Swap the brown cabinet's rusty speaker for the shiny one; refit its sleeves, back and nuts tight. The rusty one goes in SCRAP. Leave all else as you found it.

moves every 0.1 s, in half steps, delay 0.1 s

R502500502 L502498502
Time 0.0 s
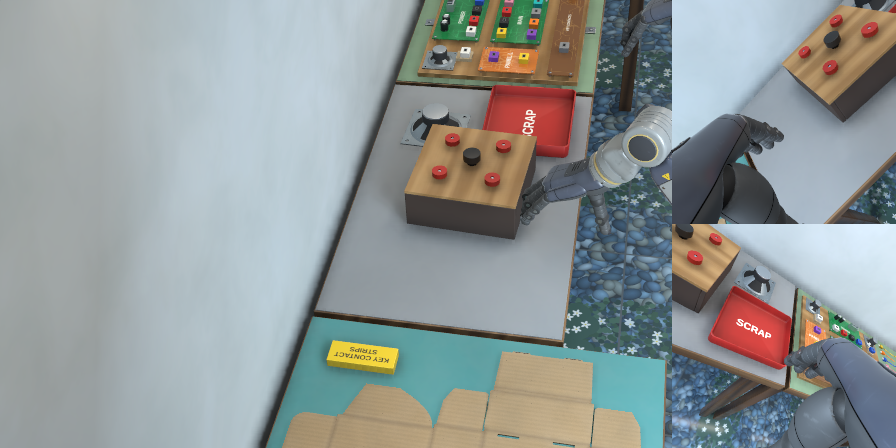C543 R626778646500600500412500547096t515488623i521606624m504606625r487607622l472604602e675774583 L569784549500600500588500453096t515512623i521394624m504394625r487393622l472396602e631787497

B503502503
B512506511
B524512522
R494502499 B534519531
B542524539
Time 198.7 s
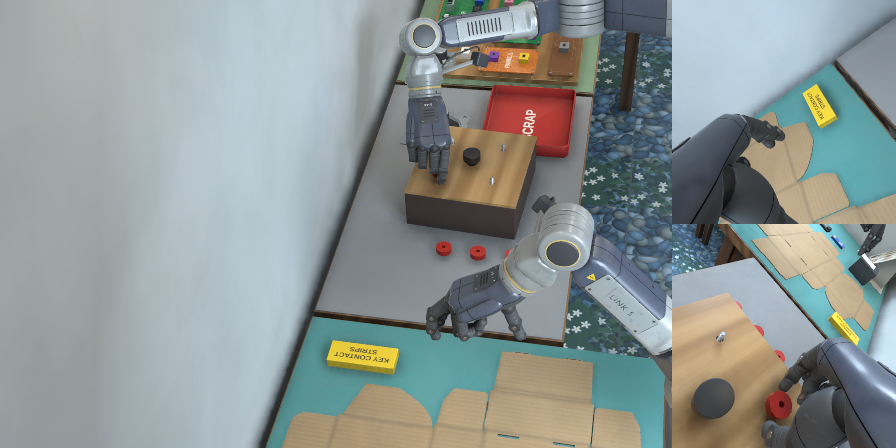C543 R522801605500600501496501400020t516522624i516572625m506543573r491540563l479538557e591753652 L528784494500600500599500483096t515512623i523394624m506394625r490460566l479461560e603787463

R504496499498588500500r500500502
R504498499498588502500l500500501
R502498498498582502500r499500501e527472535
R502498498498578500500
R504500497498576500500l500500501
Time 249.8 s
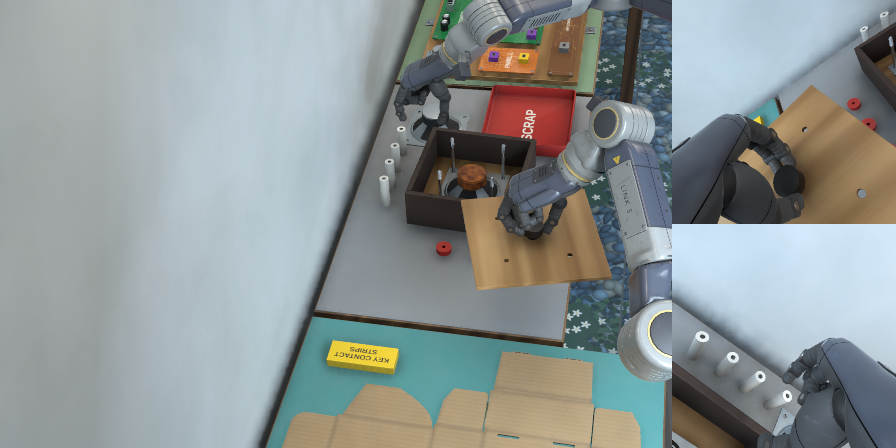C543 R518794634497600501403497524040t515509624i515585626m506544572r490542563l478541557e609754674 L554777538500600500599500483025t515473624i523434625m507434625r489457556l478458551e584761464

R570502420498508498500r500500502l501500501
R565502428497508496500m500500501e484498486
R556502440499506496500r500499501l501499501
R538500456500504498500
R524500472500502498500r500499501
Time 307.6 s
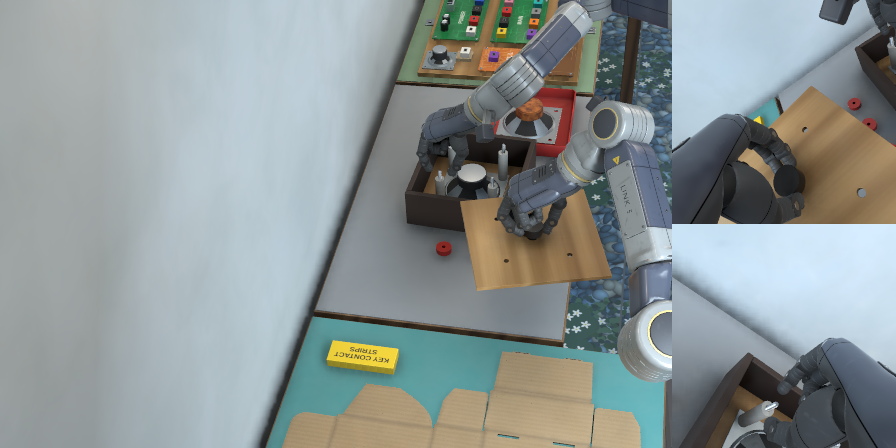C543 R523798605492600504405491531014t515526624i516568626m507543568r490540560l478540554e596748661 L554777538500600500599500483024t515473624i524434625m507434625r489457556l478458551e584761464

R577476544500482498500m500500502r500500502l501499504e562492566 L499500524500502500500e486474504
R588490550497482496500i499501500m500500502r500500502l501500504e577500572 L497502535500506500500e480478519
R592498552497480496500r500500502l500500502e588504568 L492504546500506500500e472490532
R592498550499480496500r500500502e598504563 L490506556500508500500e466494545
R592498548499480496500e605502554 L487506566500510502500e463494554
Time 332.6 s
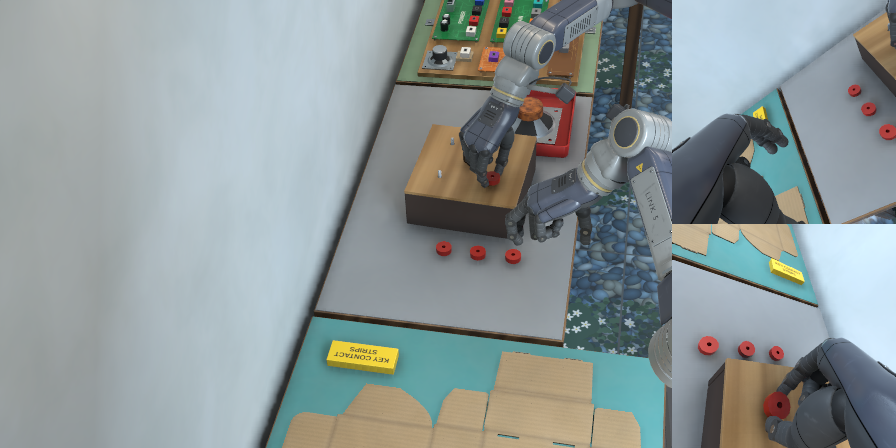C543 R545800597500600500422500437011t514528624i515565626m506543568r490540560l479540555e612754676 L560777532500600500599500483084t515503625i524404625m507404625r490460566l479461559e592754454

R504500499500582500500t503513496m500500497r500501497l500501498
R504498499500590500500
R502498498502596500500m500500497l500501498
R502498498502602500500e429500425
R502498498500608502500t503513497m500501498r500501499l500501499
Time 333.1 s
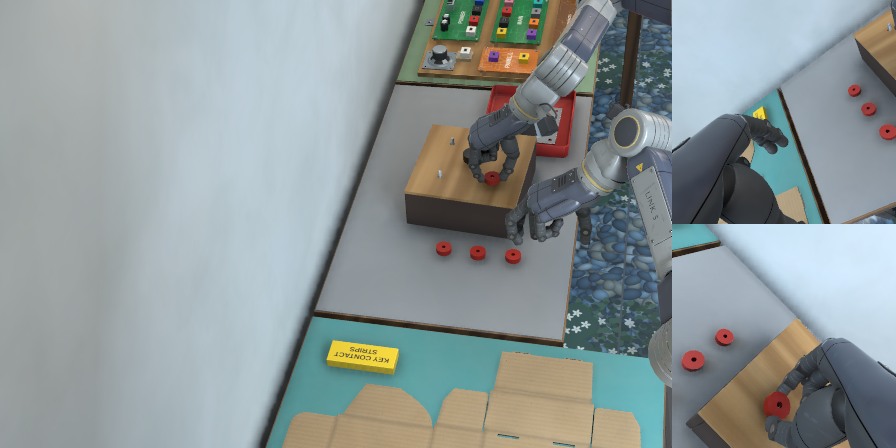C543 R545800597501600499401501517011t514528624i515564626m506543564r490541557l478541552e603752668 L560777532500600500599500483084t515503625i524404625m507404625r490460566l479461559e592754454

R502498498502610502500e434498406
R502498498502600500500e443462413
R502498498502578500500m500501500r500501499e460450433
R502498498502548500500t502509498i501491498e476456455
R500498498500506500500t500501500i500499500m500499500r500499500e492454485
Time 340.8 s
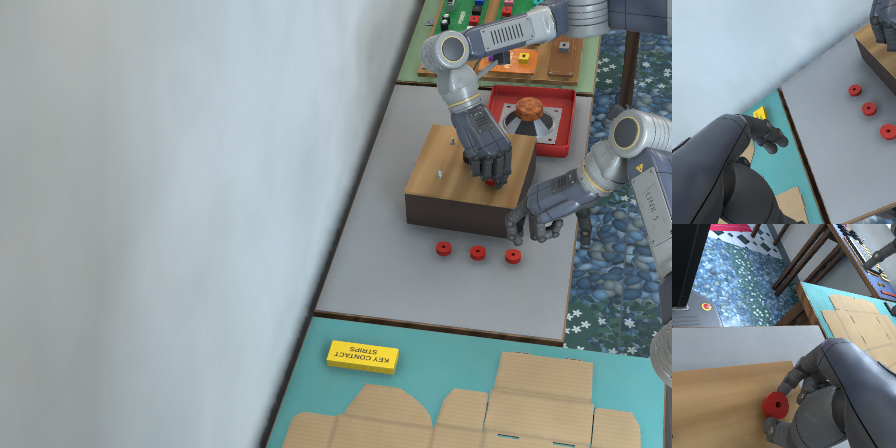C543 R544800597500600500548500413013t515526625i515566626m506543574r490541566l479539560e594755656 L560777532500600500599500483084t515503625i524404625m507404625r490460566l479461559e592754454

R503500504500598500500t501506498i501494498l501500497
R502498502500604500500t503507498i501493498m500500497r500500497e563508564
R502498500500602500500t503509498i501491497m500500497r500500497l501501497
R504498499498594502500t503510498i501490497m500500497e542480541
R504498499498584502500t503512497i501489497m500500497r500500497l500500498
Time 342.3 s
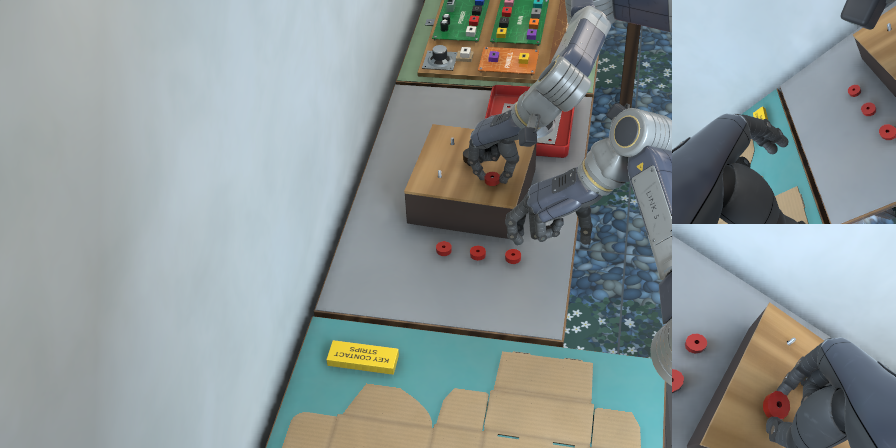C543 R545801597500600499413500550012t513528624i516564625m506545563r490542556l478541551e595754658 L560777532500600500599500483084t515503625i524404625m507404625r490460566l479461559e592754454

R499496496502576502500e463458437
R497496496500540502500t503507499i500494499e479454463
R497498496500498502500t500499500i500499500
R498496498500456502500t500498500i500501500e512474531
R498498500500418500500t501497500i501502500
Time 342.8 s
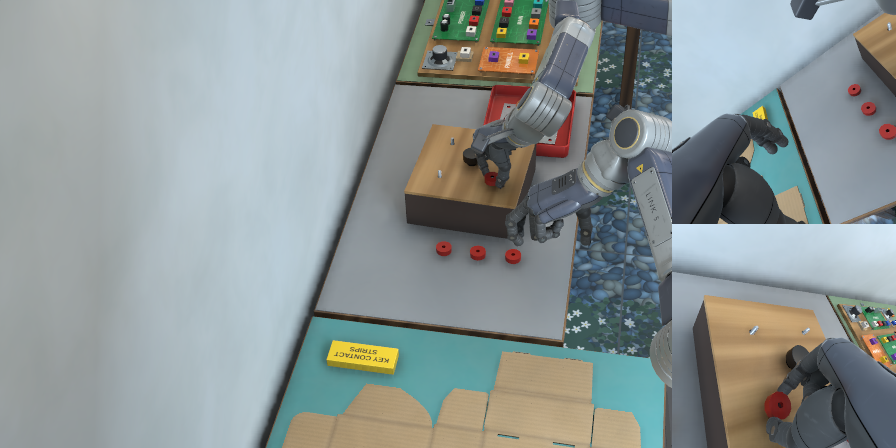C543 R545801597500600500449500586013t513527624i515566626m506545562r490543556l478542551e587744646 L560777532500600500599500483084t515503625i524404625m507404625r490460566l479461559e592754454

R502498500500396500500t501496500i501503500e548482584
R504498501500392500500t500497500e561482590
R505498503500394500500i500502500m500499502r500499502l500499501
R502498502498400500500t501499500i500502500m500499506r500500504l500499503e567498571
R502498500498406500500i499502500r500499504l501498506
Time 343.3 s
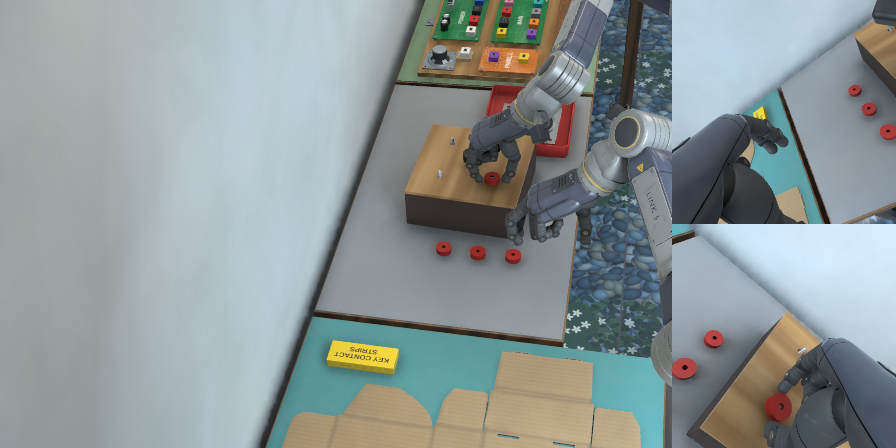C543 R545801597501600501401501512020t513522624i516569626m506545563r490543556l478542551e600739666 L560777532500600500599500483084t515503625i524404625m507404625r490460566l479461559e593754454

R500498500498418502500m500500506r500498506l500499504e544496538
R500498500498428502500m500500502r500498505l500500502
R500498502500430500500m500500502r500500503l500500502
R500498502500430500500m500500502r500500502
R500498500498430502500r500500502
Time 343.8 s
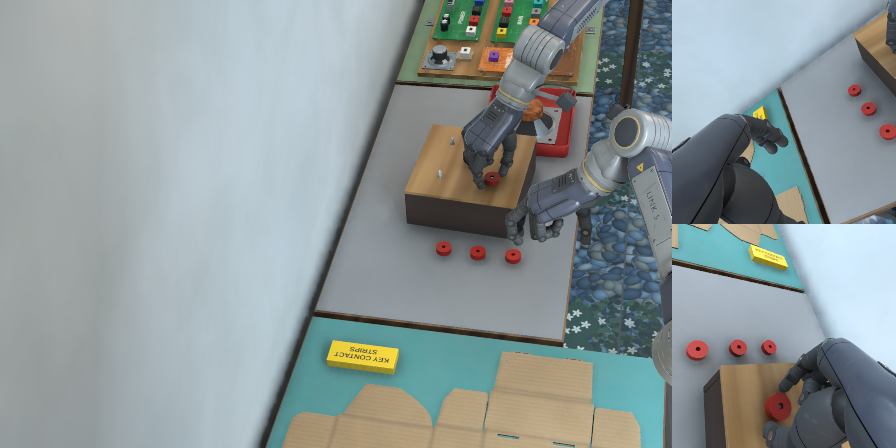C543 R545800597501600501421501439020t514522624i515572626m506544570r490541564l478540556e610739676 L560777532500600500599500483084t515503625i524404625m507404625r490460566l479461559e593754454

R502498500498428502500m500500502l501500502e490578485
R502498500500416500500m500500502r500499501e475600463
R504500501502406500500m500500502
R504502499502398500500m500500502l500499501
R502500500500394500500t501502501i500496500
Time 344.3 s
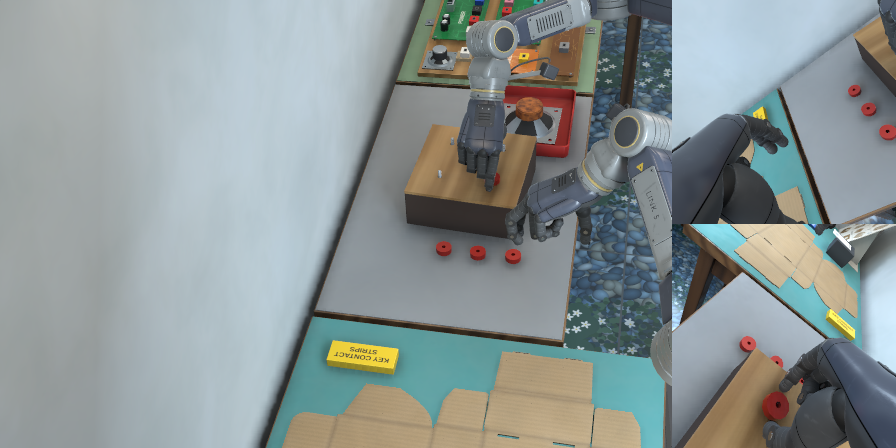C543 R544800597500600500485500401020t514522624i515572626m506544573r490540566l479540559e606757670 L560777532500600500599500483084t515503625i524404625m507404625r490460566l479461559e592754454

R502498498500410500500t501504501i500494500
R502498500500434502500t500505500i500494500e456478446
R502498502502474502500t500506500i500495500
R502498502502516500500t500505499i500495499
R503500504500558500500t501509497i501491497m500500498r500501498l501501498
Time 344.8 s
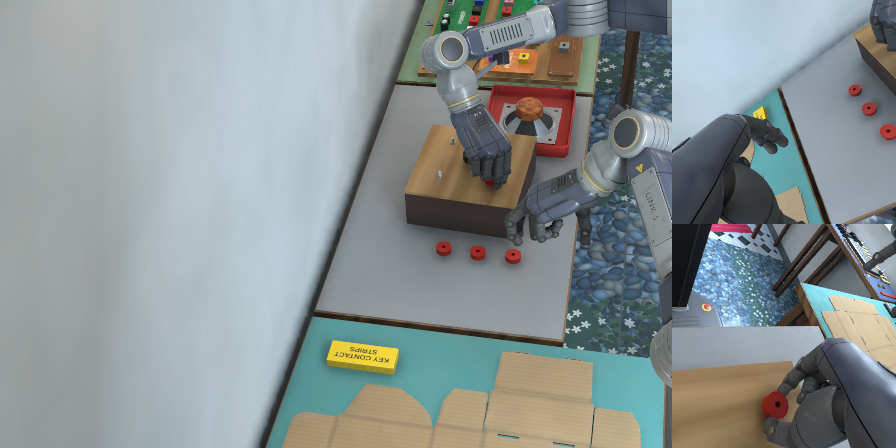C543 R544800597500600500551500414013t515526625i515566626m506544574r490540566l478539560e593755655 L560777532500600500599500483084t515503625i524404625m507404625r490460566l479461559e592754454

R503500504500592502500t502514496i502486496m500500497r500500497e560522570
R503498504500604502500t502514496i502486496m500500497r500500497l501500497
R502498502500604500500m500500497r500500497l501500497e561500560
R502498500498598500500m500500497r500500497
R502498500498588502500t503514497m500500497r500500497l500500498e533472534
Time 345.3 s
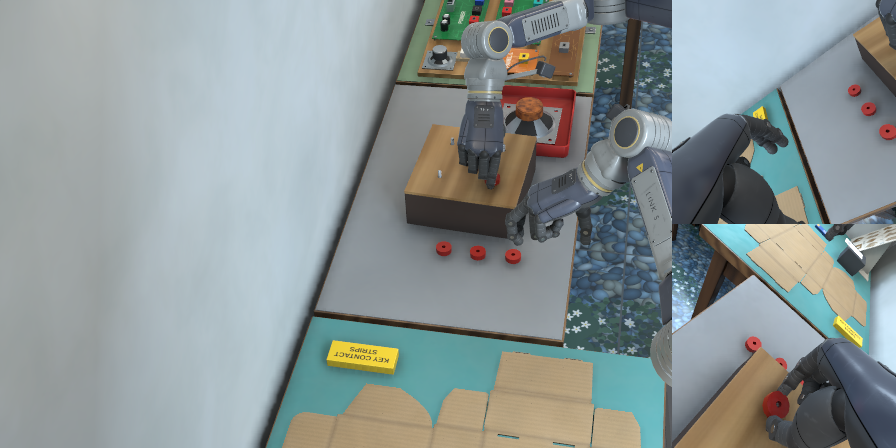C543 R544801597500600501474501404010t514528624i515564625m506544571r490540562l479539556e607758671 L560777532500600500599500483084t515503625i524404625m507404625r490460566l479461559e593754454

R504498499500582502500m500500497r500500497l500500498e519476522
R504498499500580500500
R504498497500580500500m500500497r500501497l500501498
R504500497500582500500t504512496i502488496m500500497l500501498
R502498498500588500500t504512497i502489497m500500497
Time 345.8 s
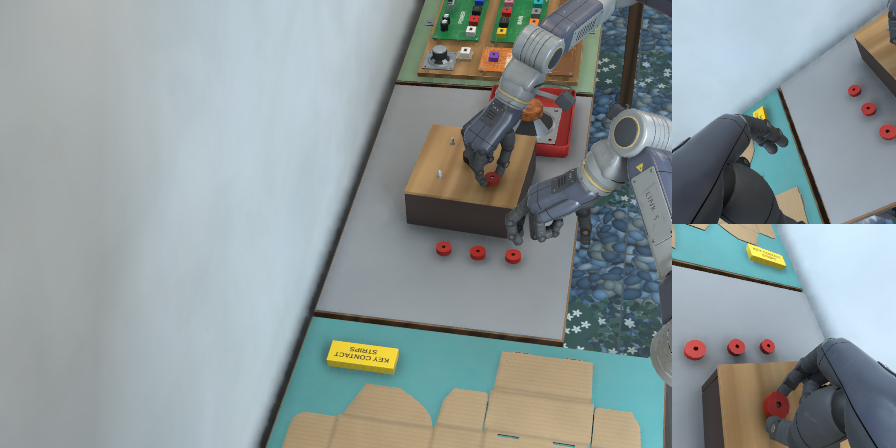C543 R544800597500600500412500452011t513528624i515564625m507544566r490540558l479540553e611752675 L560777532500600500599500483084t515503625i524404625m507404625r490460566l479461559e592754454

R502498498500594500500t504511497i502490497m500501498r499501499l500501499
R501498496500600502500t504513496i502487496e434506431
R501498496500606502500t504514496r500502499l500501499
R501498496502608500500e432504406
R501498496502606498500t505515496r500501499e436468406
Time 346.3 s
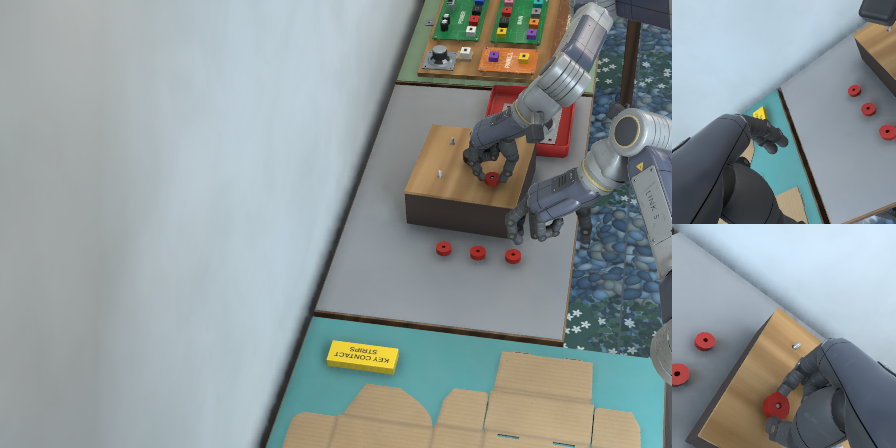C543 R545801597500600499409500541011t513528624i515563625m507545563r490542556l478542551e597755661 L560777532500600500599500483084t515503625i524404625m507404625r490460566l479461559e592754454

R499498496502586500500e454454428
R499496496502562500500e470460448
R500496498500534500500
hold
hold
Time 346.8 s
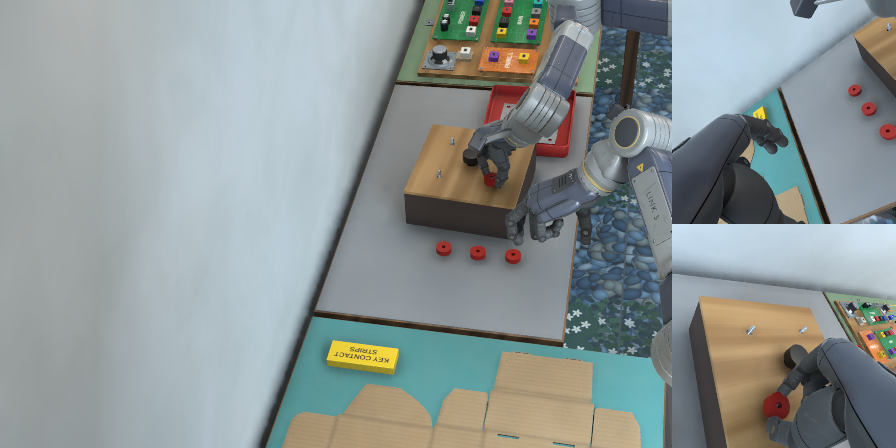C543 R545801597500600500455500590011t513528624i515564625m507545563r490543556l478542551e587747644 L560777532500600500599500483084t515503625i524404625m507404625r490460566l479461559e592754454

R502498502
Rt507515496
hold
hold
R500498498500484500500t503513497i501489497e501482504
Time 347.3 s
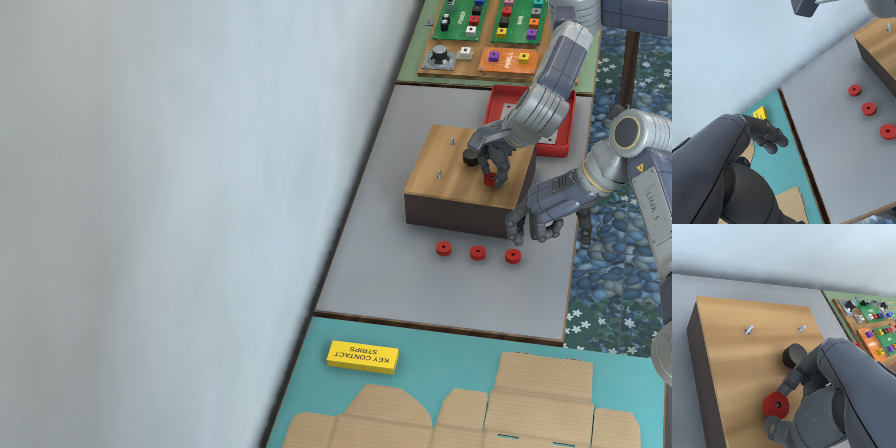C543 R545801597499600500456500590011t515528624i515564625m507545563r490543556l478542551e587747644 L560777532500600500599500483084t515503625i524404625m507404625r490460566l479461559e593754454

R497498496500464500500t501505499i500495499
R497498496500434500500t499499500i501500500e521476546
R498498498500406498500t500498500i500501500
R500498500500392498500t500497500i500502500e555482589
R504498501500392500500t500497500i500503500
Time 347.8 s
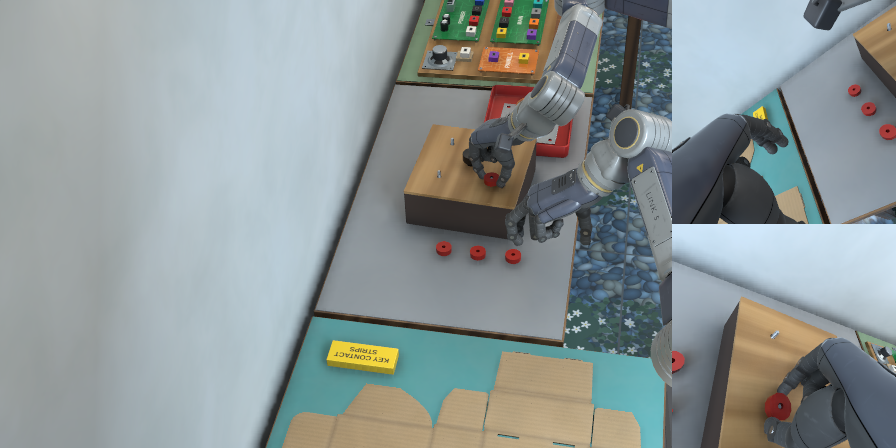C543 R544801597500600500419500559015t515526624i515566626m507545563r490543556l478542551e591742655 L560777532500600500599500483084t515503625i524404625m507404625r490460566l479461559e592754454

R505498503500398502500t499496500i500505500m500499504r500499504l500499503e567492577
R504500501500402500500t500498500m500500506
R502500502500412500500m500500506r500498506l501498506
R500498500498424500500m500500506r500499504l500499503e537502531 Le498500502
R500498500498428500500m500499504r500500504l500500503
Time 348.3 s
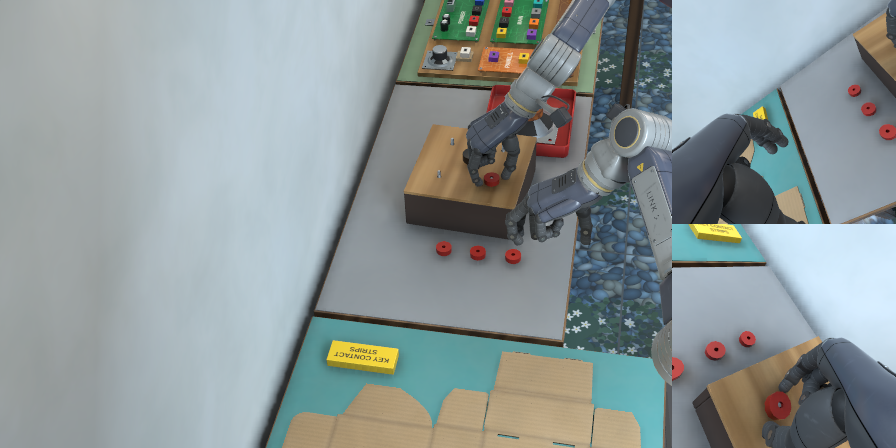C543 R545801597500600501405500469020t515522624i515571626m507544569r490541560l478540555e607740674 L560777532500600500599500483084t515503625i524404625m507404625r490460566l479461559e593754454

R500498502498430500500m500499504r500500502l500500502
R502498502498432500500r500500502
R502500500500430500500r500500502
R502500500500422500500r500500502l501500501e480574474
R502500500500412500500
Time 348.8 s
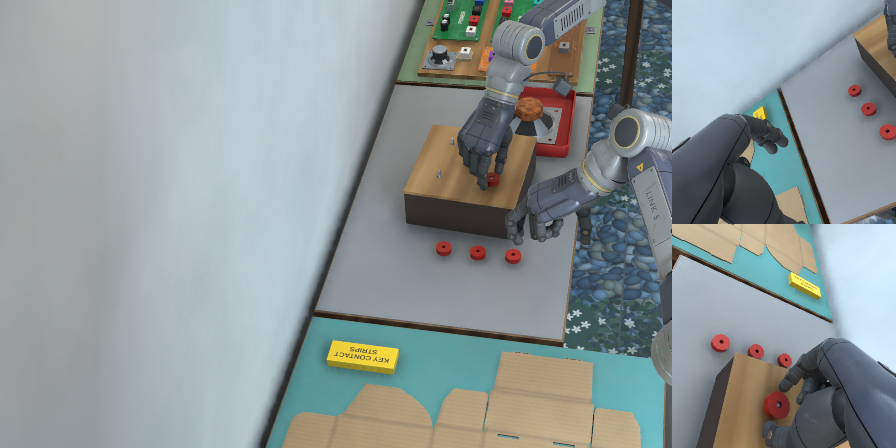C543 R544800597500600500445500416020t515522624i515571626m507543574r490541565l478540558e610747676 L560777532500600500599500483084t515503625i524404625m507404625r490460566l479461559e593754454

R502500500500402502500
R502498500500394502500l500499501
R504500499500400500500t500505500i500494500
R502498500502422502500e446482435
R502498500502454502500t500505500i500494500
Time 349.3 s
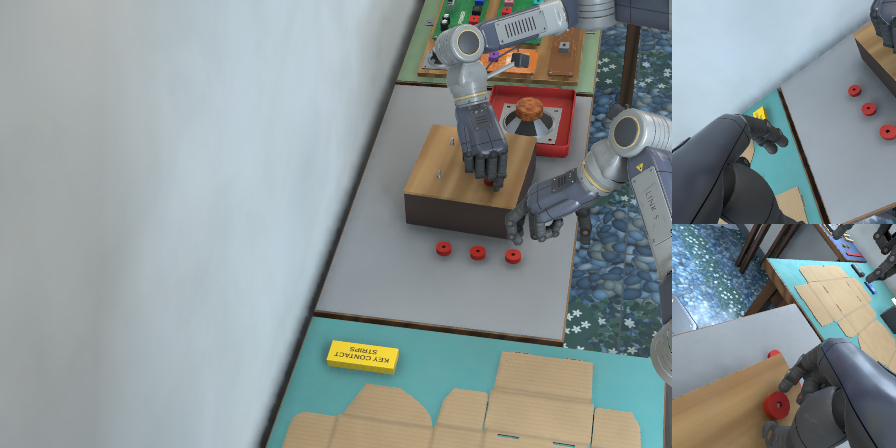C543 R544800597500600499533499406018t515523624i515570626m507543574r490541566l479539560e597756660 L560777532500600500599500483084t515503625i524404625m507404625r490460566l479461559e592754454

R502498502500496500500t500504500i500496500
R503500504500536500500t500501499i500496499e520504529
R503500504502574500500t500507498i501492497m500500498r500500498l500501498
R502500502502598500500t502512497i502487496m500500497r500500497l501500497e562514570
R502498502500604502500t502513497i502486496m500500497l501501497
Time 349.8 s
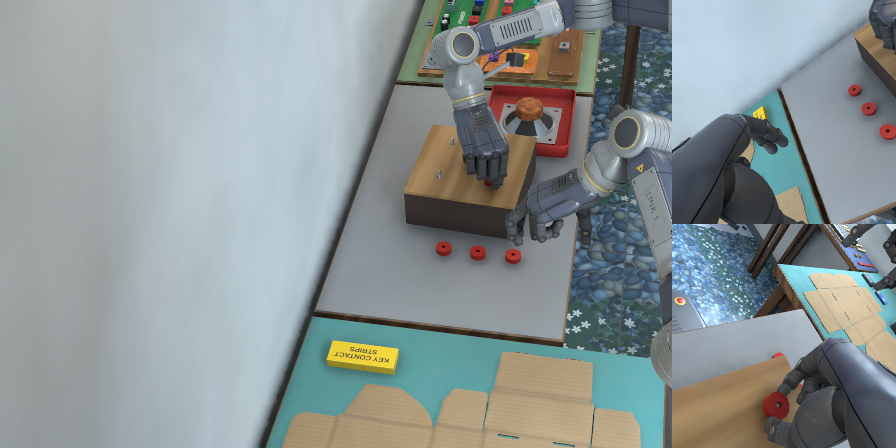C543 R544800596500600500524500403012t514527624i515565625m507543574r490541566l478539559e598755662 L560777532500600500599500483084t515503625i524404625m507404625r490460566l479461559e593754454

R502498502498600502500t503513497i502486496m500500497r500500497l501501497e556486557
R502498502498590502500m500500497r500500497
R502498502498582500500m500500497r500500497l500500498
R504498499498578500500m500500497r500500497l500500498e512476512
R504498499500576500500
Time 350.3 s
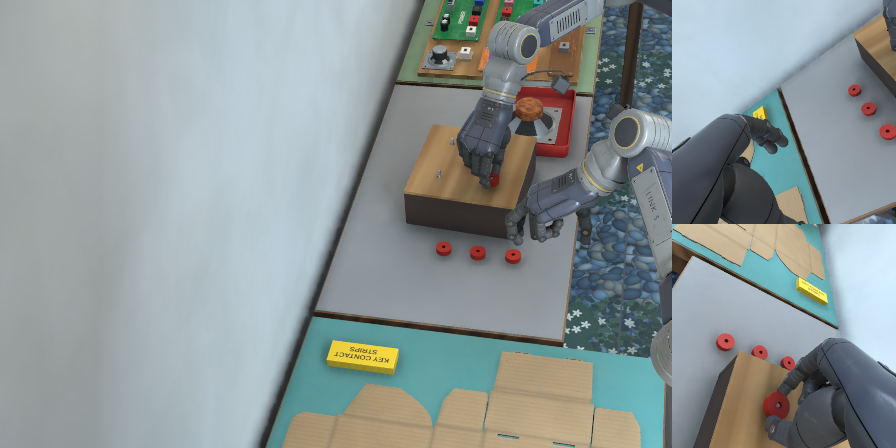C543 R544801597500600500439500421011t514528624i515564625m507543569r490541561l479540555e611751676 L560777532500600500599500483084t515503625i524404625m507404625r490460566l479461559e592754454

R504500499500574500500m500500497r500501497l500501498
R504500497502578502500
R504498497502588502500m500500497l500501498
R502498498500594502500m500501498r499501499
R502498498500602502500e434502433
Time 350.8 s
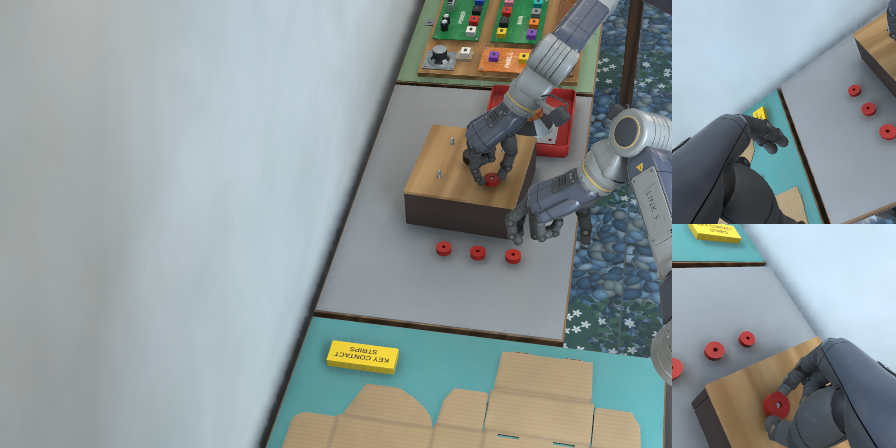C543 R544801597501600500401501485010t514528624i515564625m507544564r491541557l479541552e606748672 L560777532500600500599500483084t515503625i524404625m507404625r490460566l479461559e592754454

R502498498500608500500
R502498498500608500500e434508404
R502498498502604500500e443484407
R502498498502584502500e457464423
R502498498502556502500t503509498i502490498r500501499e475462451
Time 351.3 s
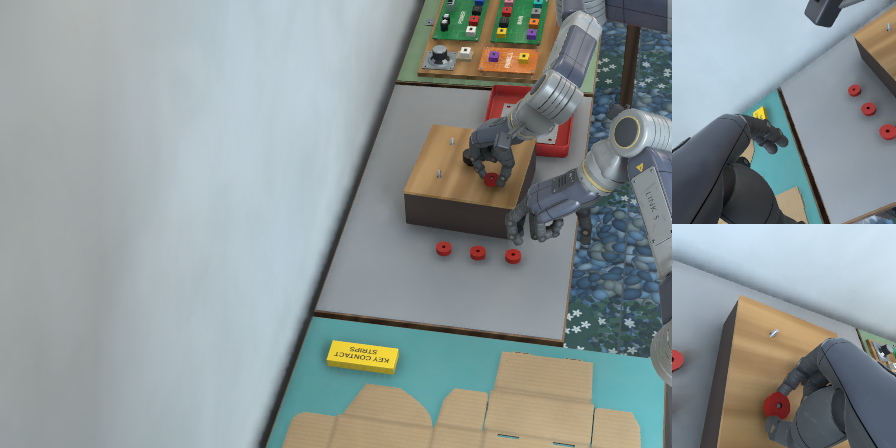C543 R544801597501600499433501574011t514528624i515564625m507544563r490542557l478541551e589748650 L560777532500600500599500483084t515503625i524404625m507404625r490460566l479461559e592754454

R500496498500514500500t501503499i500497499r500501500e491454481 Le500502500
R500498498500472500500t500499500i500501500r500499500e506456513
R500498500500432500500t500497500i500502500r500499500
R502498502500404500500t500496500i500503500
R502498502500394500500t500495500i500504500m500500501r500500501l500500501
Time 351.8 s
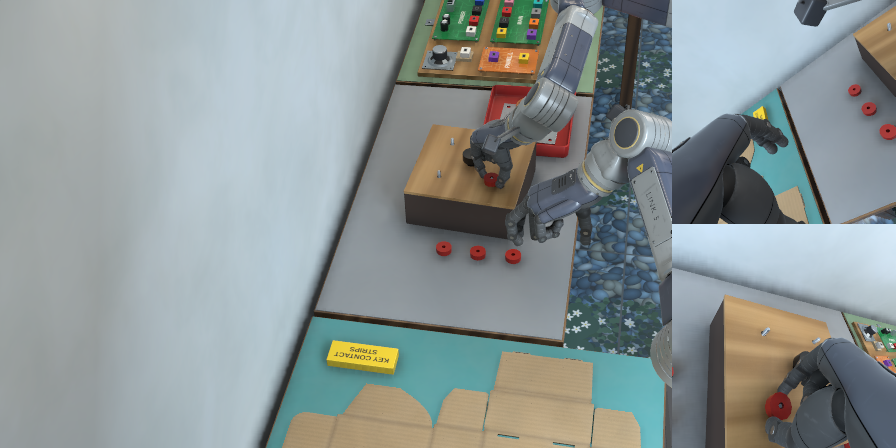C543 R544801596500600500431500572014t514527624i515567626m507544563r490542556l478541551e589737650 L560777532500600500599500483084t515503625i524404625m507404625r490460566l479461559e592754454

R502498502500392500500t501496500i500504500m500499505r500499504l501498503e565496588
R502498502498398500500t501498500m500498507l500498505
R504498501498406500500m499499507r500499506l500499503e561496562
R502498500498416500500m499500505l500500502
R500498500498426502500r500500504l501500502
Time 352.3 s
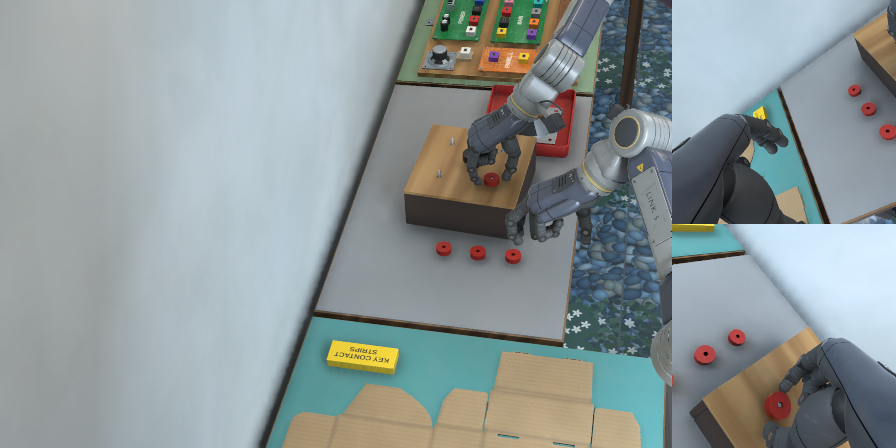C543 R545801597501600501401501483020t514522624i515571626m507543570r490540561l478539555e605736671 L560777532500600500599500483084t515503625i524404625m507404625r490460566l479461559e592754454

R500498500498432502500m500500502r500500502
R500498502500434500500m500501502r500500502l500500502
R500498502500434500500l500500502e503532504
R502500500500432500500
R502498500500426502500e485588480
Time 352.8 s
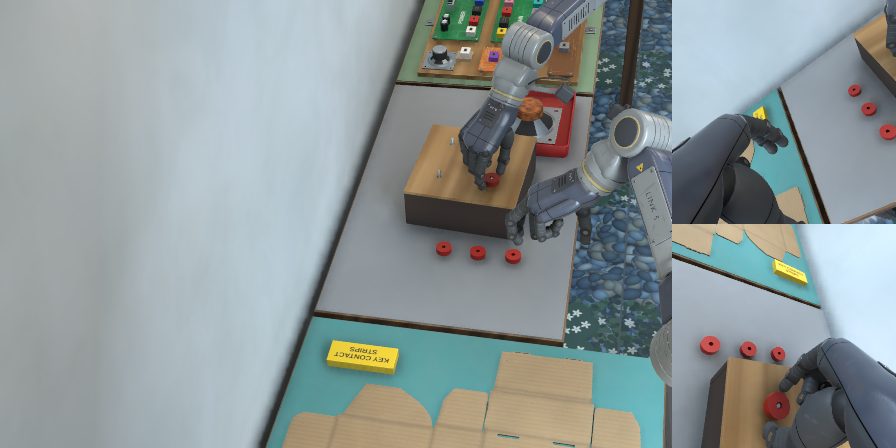C543 R544800597500600500433501426021t514522624i515572626m506543574r490540566l478539558e611741676 L560777532500600500599500483084t515503625i524404625m507404625r490460566l479461559e592754454

R502498500500414500500e472600461
R502502502500404500500l500500501
R502502500500396500500
R502498498500398502500t501504501i500494500
R502496498500418502500e444478435
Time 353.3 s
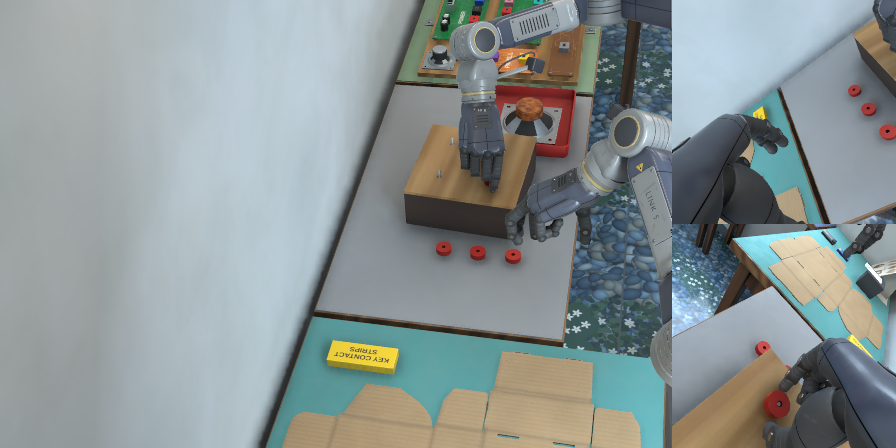C543 R544801597500600500511500401021t514522624i515572626m506544574r490540566l478539560e601757665 L560777532500600500599500483084t515503625i524404625m507404625r490460566l479461559e592754454

R502498502502446500500t500505500i500493500
R505500503502486500500t500506500
R502500502500528502500t500505499i500495499l501500499
R503500504500568502500t501509498i501491497m500500498r500500498l501500498e542512555
R503500504500596500500t502513496i502486495m500500497r500500497l501500497
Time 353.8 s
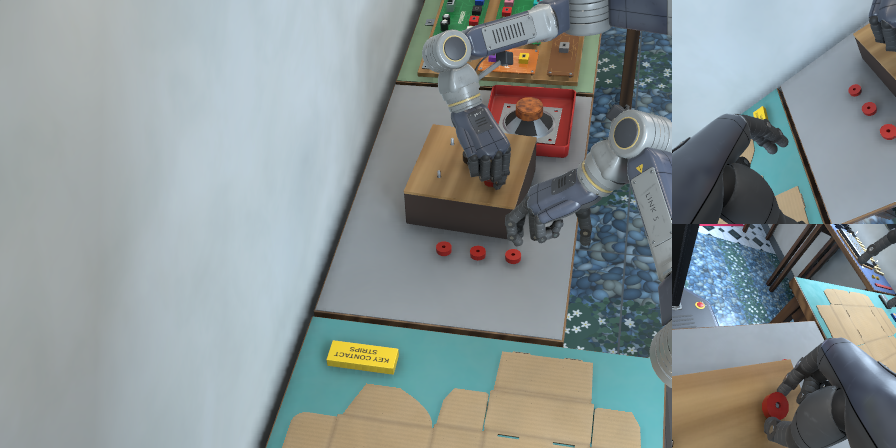C543 R544800596500600500542500409012t514527625i515565626m506544574r490540566l479539560e595755658 L560777532500600500599500483084t515503625i524404625m507404625r490460566l479461559e592754454

R502500502500604500500t502513496i502485495m500500497r500500497e564510566
R502498502500600500500t502514496i502484495m500500497r500500497l500500497
R502498502498592500500i502485496m500500497r500500497e542478543
R504498499498584502500m500500497r500500497l500500498
R504498499500580502500m500500497r500500497l501501498e514478516
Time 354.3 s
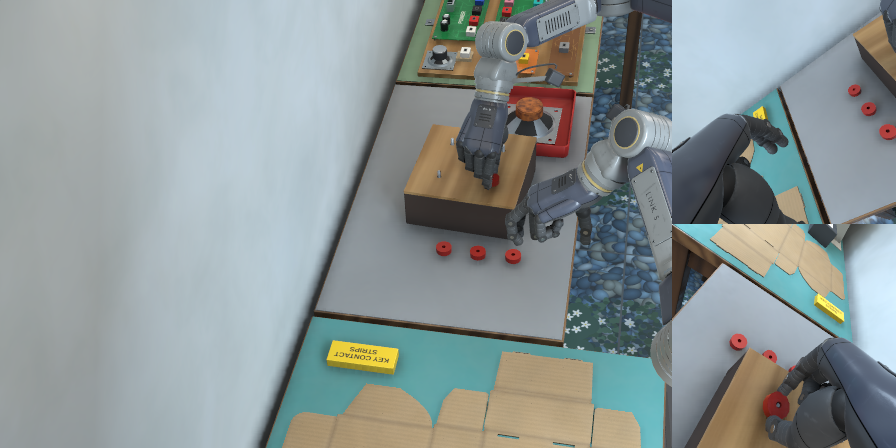C543 R544801597500600500454500411011t514528624i515564625m506544570r490540561l479540555e610755674 L560777532500600500599500483084t515503625i524404625m507404625r490460566l479461559e593754454

R504498499500580500500
R504498499500578500500t503514496m500500497r500501497l500501498
R504498499500580500500
R502498498500588500500t504514496m500500497l500501498
R502498498500594500500
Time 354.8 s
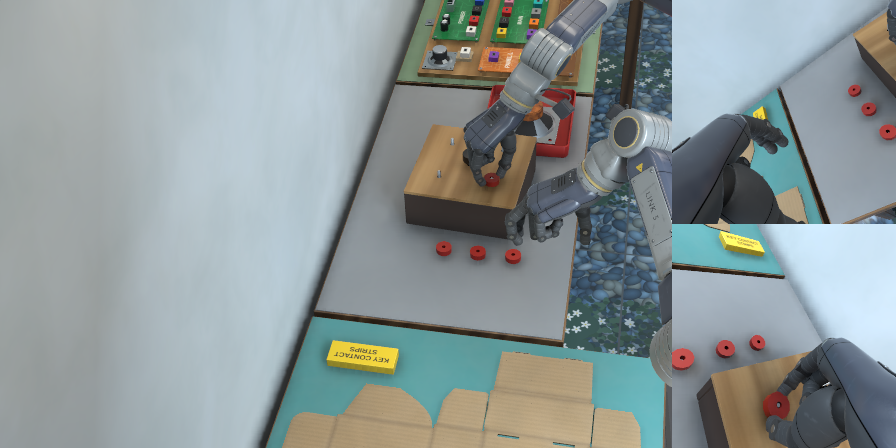C543 R544801597500600500405500468011t514529624i515565626m506544565r490541557l479541552e609750674 L560777532500600500599500483084t515503625i524404625m507404625r490460566l479461559e592754454

R502498498502600500500m500501498r499501499l500501499e431502427
R502498498502606500500
R502498498502610502500e434508406
R501498496502604500500r500502499e441480407
R501498496502584500500e455462424
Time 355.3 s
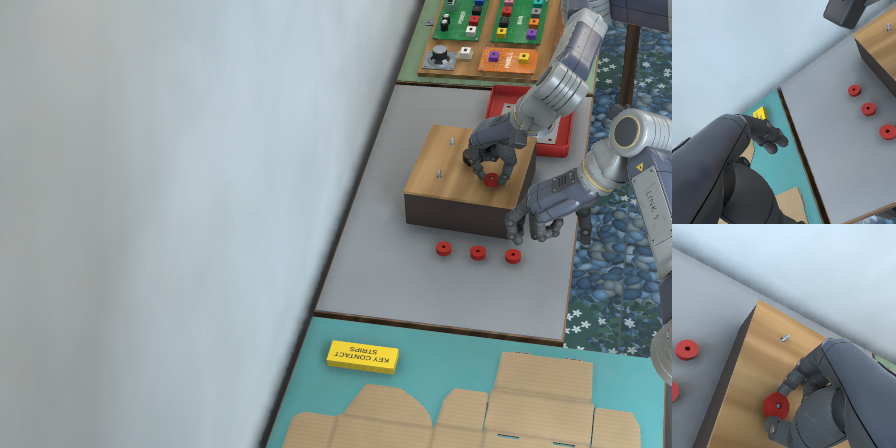C543 R544801597500600499420500560012t514528624i515564625m506545563r490542556l478542551e593752655 L560777532500600500599500483084t515503625i524404625m507404625r490460566l479461559e592754454

R502496498502558500500e473466449
R502496498500530500500
hold
hold
R502498500500500500500
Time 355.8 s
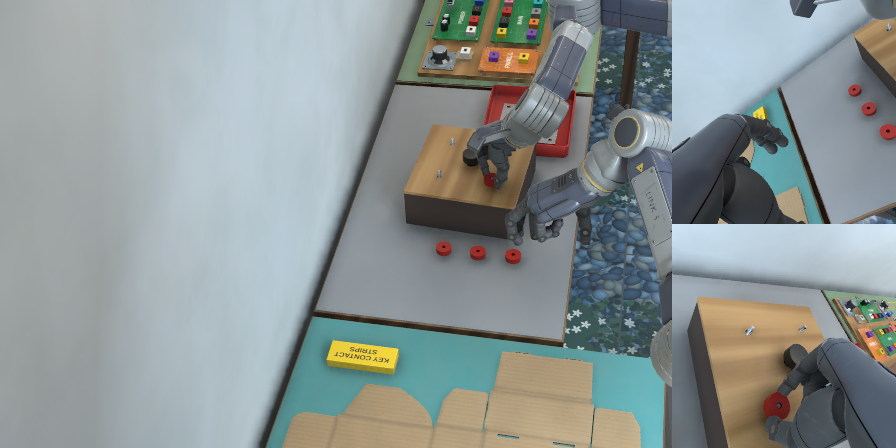C543 R545801597499600500456500590011t514528624i515564626m506545563r490543555l478542551e586747644 L560777532500600500599500483084t515503625i524404625m507404625r490460566l479461559e592754454

hold
R502498500
hold
R502498500500500500500
hold
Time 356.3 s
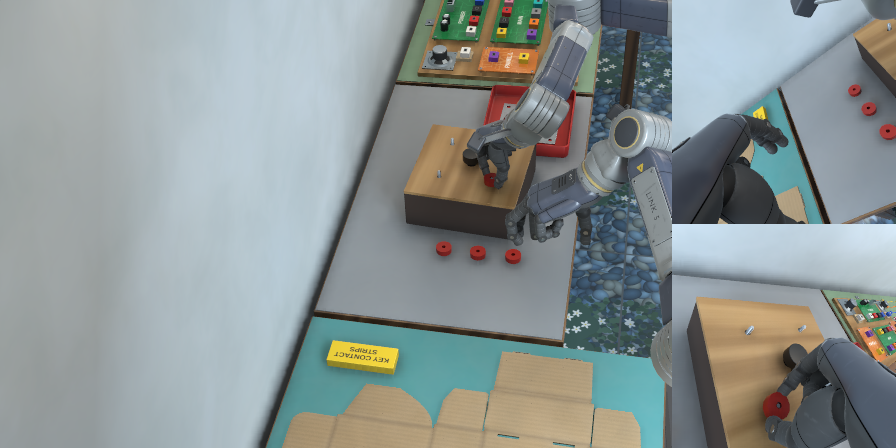C543 R545801597499600500456500590011t514528624i515564626m506545563r490543555l478542551e586747644 L560777532500600500599500483084t515503625i524404625m507404625r490460566l479461559e592754454

hold
hold
R500498498500484498500t504513497i502487496e501480506
R497498496500464498500t502506499i501494499
R497498496500438500500t500499500i500501500
R500498498500418500500t499498500i500502500e533482562
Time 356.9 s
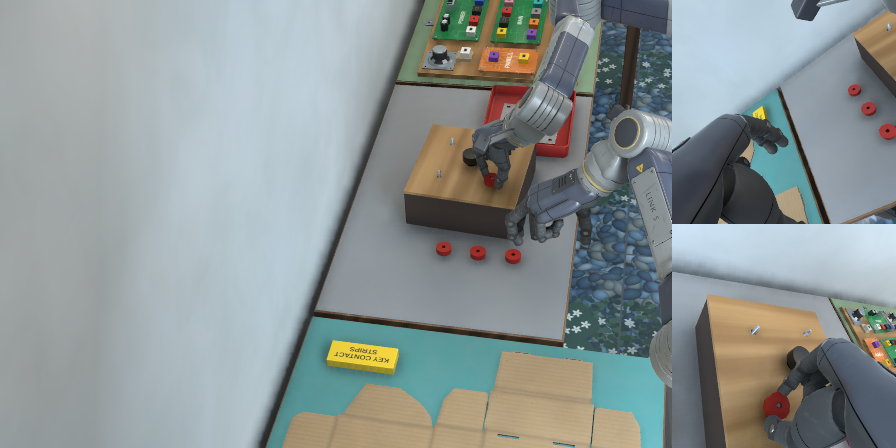C543 R545801597500600500445500584012t515528624i515565626m506545563r490543555l478542551e587744646 L560777532500600500599500483084t515503625i524404625m507404625r490460566l479461559e592754454

R502500500500408500500t499497500i500503500
R502500502500408500500t499496500i500503500e553486577
R505500503500408500500t500495500i500505500m500499504r500499502l500499501
R504498501500408500500m500498507r500498506l501498505e562496568
R502498502498412500500t500499500m500498507r500499504l500499504
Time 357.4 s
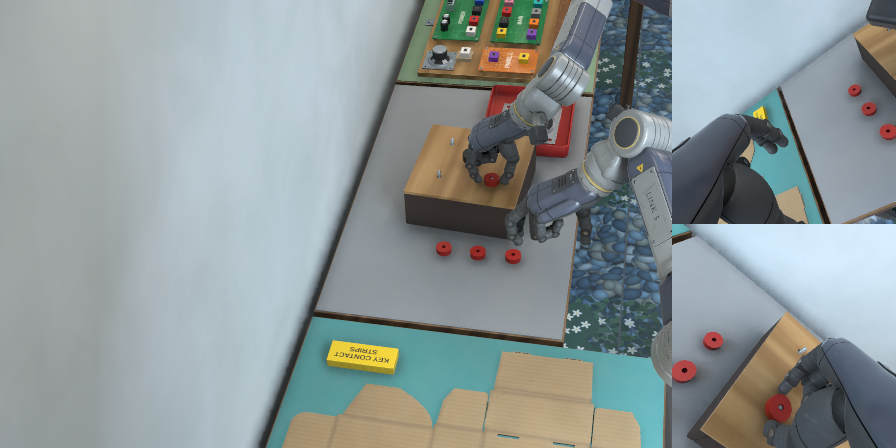C543 R544801596500600501401500514019t514523624i515570626m506545564r490543556l478542551e599740666 L560777532500600500599500483084t515503625i524404625m507404625r490460566l479461559e593754454

R502498502498418500500m500500506r500497504l501498504e546496542 Le500500498
R502498502498424500500t500501500m500501505r500498504l501498503
R500498502500428500500i500499499m500500502l501499503
R500498500500432500500m500500502r500500502
R500500500498438500500r500500502l500500501
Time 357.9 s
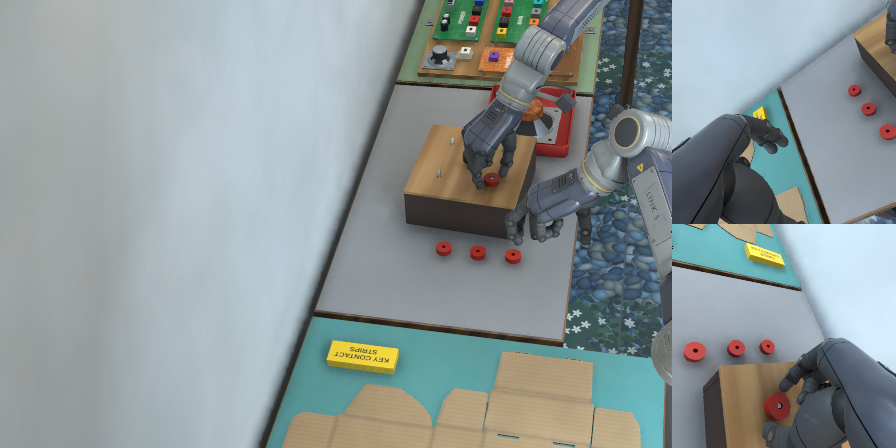C543 R544801597500600501419501441020t514522624i515572626m506543573r490539564l479539558e610740676 L560777532500600500599500483084t515503625i524404625m507404625r490460566l479461559e593754454

R502500502498446500500l500500501
R504500499500466500500r500501501l500500501
Rr500501501
R502498500
Rt501504500i500497500
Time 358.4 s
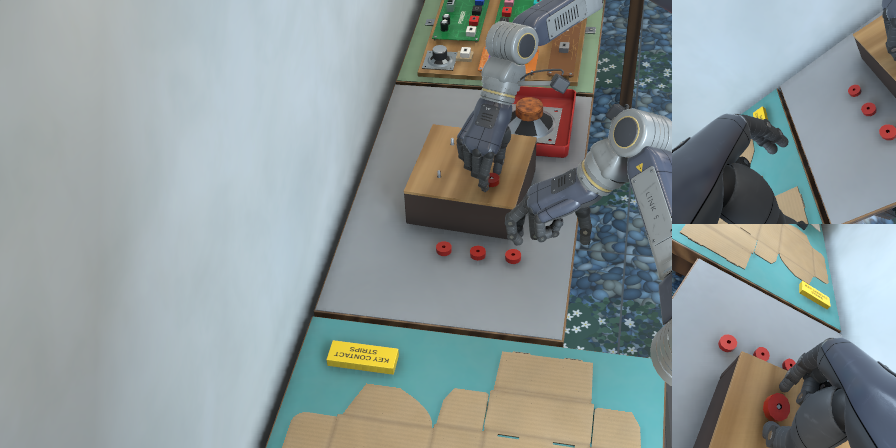C543 R544801596500600500448500415020t515522624i515571625m507543574r490540566l479539559e610747675 L560777532500600500599500483084t515503625i524404625m507404625r490460566l479461559e593754454

Rt501505500
Ri500496500
Rt500499500i500497500
Ri500497500
Ri500497500
